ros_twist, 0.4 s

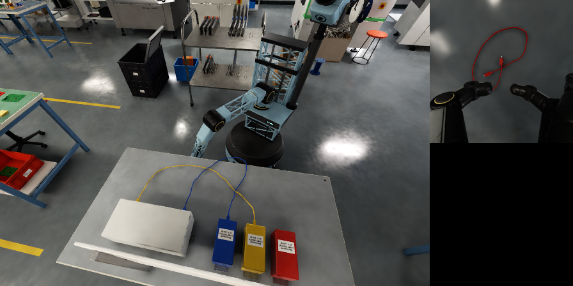R 698 -205 195, 0 0 -100, -100 7 0, 33, tips 0 -29 158, 30 125 156, 0 27 160, -30 122 159. Base. Camera 1198 440 1712, -48 -40 -78, -62 78 -2

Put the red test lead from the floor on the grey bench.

twist: {linear: {x: 0.000, y: 0.000, z: -0.092}, angular: {x: 0.00, y: 0.00, z: 0.00}}
gripper: {position: 0.033}
thumb: {thumb_x: 0.000, thumb_y: 0.000, thumb_z: 0.000}
index: {index_x: 0.000, index_y: 0.000, index_z: 0.000}
middle: {middle_x: 0.000, middle_y: 0.000, middle_z: 0.000}
ring: {ring_x: 0.000, ring_y: 0.000, ring_z: 0.000}
cmd_vel: {linear: {x: 0.000, y: 0.000}, angular: {z: 0.000}}
